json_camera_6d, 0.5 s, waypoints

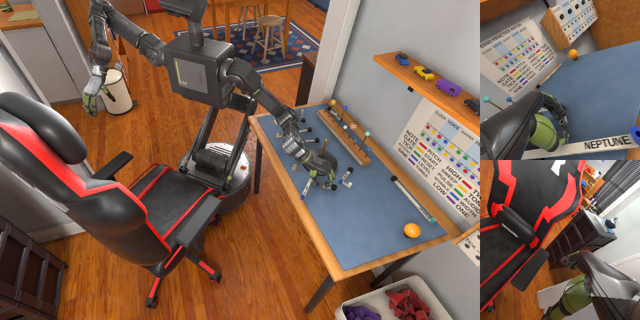R -607 -239 1159, 1 67 74, -44 66 -60, 96, tips 15 -12 123, 21 106 124, 4 106 125, -13 107 122, -28 104 102. L 344 98 1093, 23 74 63, -94 1 33, 24, tips 15 -28 124, 24 -67 125, 7 -67 125, -10 -40 61, -22 -40 56. Base. Camera 1604, -1 -67 -74
{"right": {"position": [-0.607, -0.239, 1.159], "rotation": [0.899, 0.320, -0.299, -0.438, 0.665, -0.605], "gripper": 0.096, "thumb": [0.015, -0.012, 0.123], "index": [0.021, 0.106, 0.124], "middle": [0.004, 0.106, 0.125], "ring": [-0.013, 0.107, 0.122], "little": [-0.028, 0.104, 0.102]}, "left": {"position": [0.344, 0.098, 1.093], "rotation": [-0.240, 0.672, -0.701, -0.944, 0.008, 0.331], "gripper": 0.024, "thumb": [0.015, -0.028, 0.124], "index": [0.024, -0.067, 0.125], "middle": [0.007, -0.067, 0.125], "ring": [-0.010, -0.040, 0.061], "little": [-0.022, -0.040, 0.056]}, "base": [0.000, 0.000, 0.000]}

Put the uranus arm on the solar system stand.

{"right": {"position": [-0.607, -0.238, 1.158], "rotation": [0.899, 0.320, -0.300, -0.438, 0.668, -0.601], "gripper": 0.096, "thumb": [0.015, -0.012, 0.123], "index": [0.021, 0.106, 0.124], "middle": [0.004, 0.106, 0.125], "ring": [-0.013, 0.107, 0.122], "little": [-0.028, 0.104, 0.102]}, "left": {"position": [0.346, 0.087, 1.082], "rotation": [-0.240, 0.672, -0.701, -0.944, 0.008, 0.331], "gripper": 0.036, "thumb": [0.015, -0.020, 0.124], "index": [0.024, -0.073, 0.125], "middle": [0.007, -0.073, 0.125], "ring": [-0.010, -0.040, 0.066], "little": [-0.021, -0.039, 0.058]}, "base": [0.000, 0.000, -0.001]}
